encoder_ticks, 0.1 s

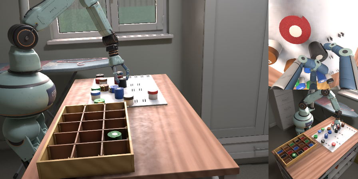R joints -32 44 104 -36 30 111, 451 221 53, 17 -19 -97, 66 -71 26, 58, tips 0 28 103, 36 21 147, -36 21 146. Torso joints 314. Base. Camera 441 -1333 475, 6 95 -30, 100 -8 -4
1678,2549,3235,1636,2391,3316,58,0,28,103,36,21,147,-36,21,146,314,0,0,2048

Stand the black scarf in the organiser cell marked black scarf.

1678,2550,3235,1636,2390,3316,54,0,28,103,32,18,147,-32,19,146,314,0,0,2048
